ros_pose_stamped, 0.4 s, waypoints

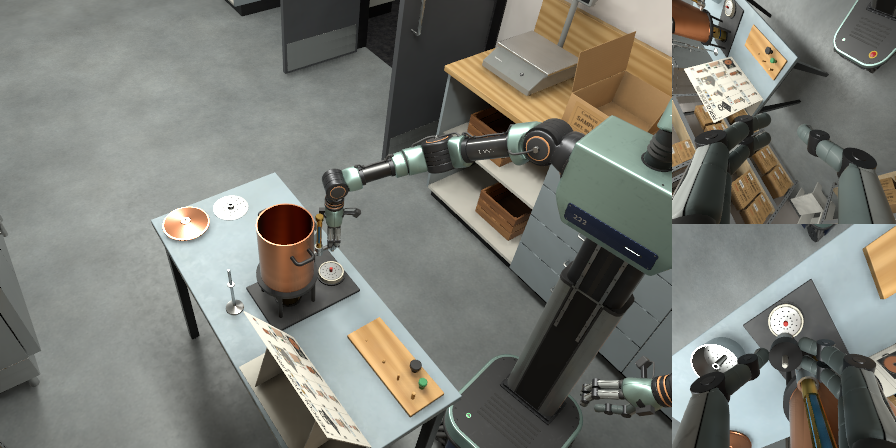R 372 -679 980, 0 0 -100, 65 76 0, 32, tips 0 -25 146, 12 24 146, -12 25 147. L 419 193 1208, 22 -53 -82, -42 70 -57, 28, tips 0 23 145, 12 -22 147, -12 -22 146. Base. Camera 1246 203 2363, -49 -48 -73, -73 68 3
right_pose: {position: {x: 0.3721, y: -0.6788, z: 0.9804}, orientation: {x: 0.344, y: 0.939, z: -0.001, w: 0.000}}
right_gripper: {position: 0.0319}
right_thumb: {thumb_x: 0.0000, thumb_y: -0.0246, thumb_z: 0.1455}
right_index: {index_x: 0.0115, index_y: 0.0237, index_z: 0.1465}
right_middle: {middle_x: -0.0115, middle_y: 0.0251, middle_z: 0.1467}
left_pose: {position: {x: 0.4192, y: 0.1934, z: 1.2079}, orientation: {x: -0.243, y: 0.922, z: -0.299, w: 0.039}}
left_gripper: {position: 0.0284}
left_thumb: {thumb_x: 0.0000, thumb_y: 0.0234, thumb_z: 0.1452}
left_index: {index_x: 0.0115, index_y: -0.0224, index_z: 0.1471}
left_middle: {middle_x: -0.0115, middle_y: -0.0220, middle_z: 0.1461}
base: {forward: 0.0000, left: 0.0000, turn_left: 0.000}

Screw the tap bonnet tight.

right_pose: {position: {x: 0.3724, y: -0.6794, z: 0.9795}, orientation: {x: -0.080, y: 0.997, z: 0.000, w: -0.001}}
right_gripper: {position: 0.0369}
right_thumb: {thumb_x: 0.0000, thumb_y: -0.0252, thumb_z: 0.1455}
right_index: {index_x: 0.0115, index_y: 0.0247, index_z: 0.1465}
right_middle: {middle_x: -0.0115, middle_y: 0.0257, middle_z: 0.1468}
left_pose: {position: {x: 0.4193, y: 0.1927, z: 1.2079}, orientation: {x: -0.243, y: 0.922, z: -0.299, w: 0.038}}
left_gripper: {position: 0.0288}
left_thumb: {thumb_x: 0.0000, thumb_y: 0.0237, thumb_z: 0.1453}
left_index: {index_x: 0.0115, index_y: -0.0223, index_z: 0.1471}
left_middle: {middle_x: -0.0115, middle_y: -0.0221, middle_z: 0.1461}
base: {forward: -0.0002, left: -0.0001, turn_left: 0.000}
